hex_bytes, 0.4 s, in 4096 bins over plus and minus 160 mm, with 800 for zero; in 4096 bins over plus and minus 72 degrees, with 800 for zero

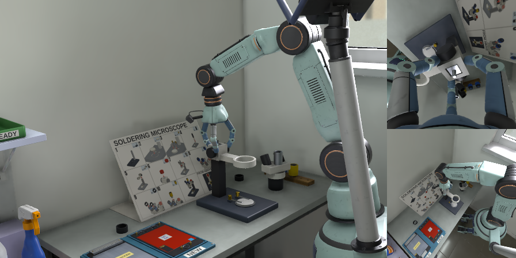R 66 465 1629, 8 100 4, 21 -5 98, 57, tips 0 -34 146, 30 18 146, -34 20 147. Base. Camera 673, -1 24 97, 100 4 0

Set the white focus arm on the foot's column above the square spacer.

8008008008008008008A18007D980982480880E80C7F5800800800800
